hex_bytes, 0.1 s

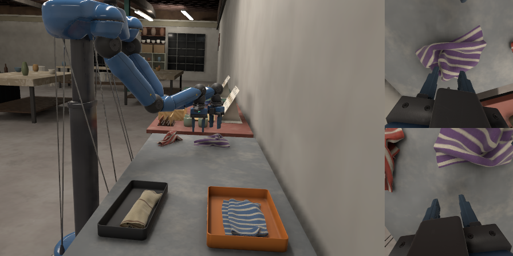R 48 427 1839, 0 100 0, 100 0 1, 44. L 153 427 1954, 0 100 0, -79 0 61, 44. Base. Camera 1342, 1 22 98, 100 -4 0

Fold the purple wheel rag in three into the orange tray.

80080080080080080088D80080080080080080088A8008CA800
